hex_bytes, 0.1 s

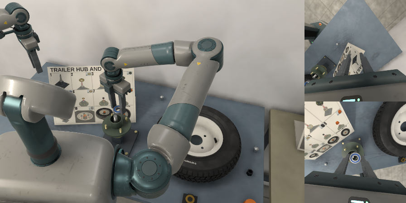R -141 848 778, 1 100 0, 77 0 -64, 46. L -513 764 946, 0 100 -1, -61 1 79, 37. Base. Camera 1086, 0 72 69, 100 -1 0

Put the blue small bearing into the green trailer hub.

7F27F2833800800800B8C800800800800800800B6A800800800
